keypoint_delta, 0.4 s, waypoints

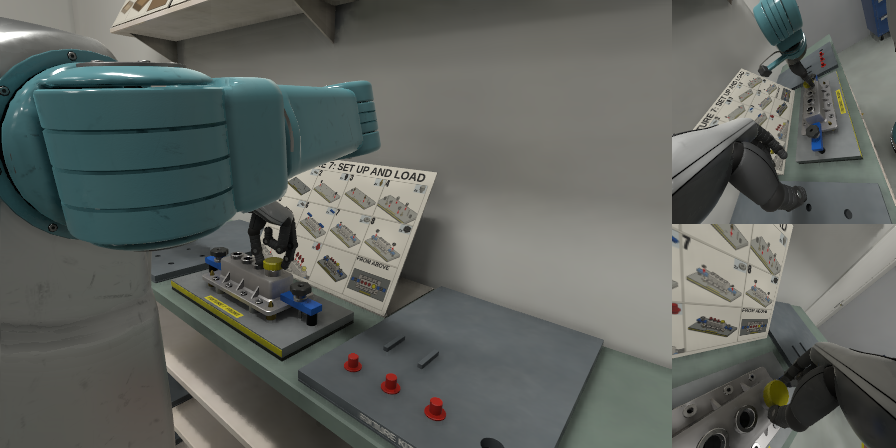R -105 246 661, 0 100 0, 94 0 -35, 17, tips 11 25 124, 15 71 126, 6 45 62. L -336 181 859, 0 100 0, -99 0 13, 30, tips 15 -16 124, 15 -78 125, 7 -44 74. Base. Camera 355, 1 25 97, 100 -4 0

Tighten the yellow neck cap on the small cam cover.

R500501502513500498484500506t512518495i503480494m500500500 L500500501504501499495501500t500500500i499500500m500500500 B500500500
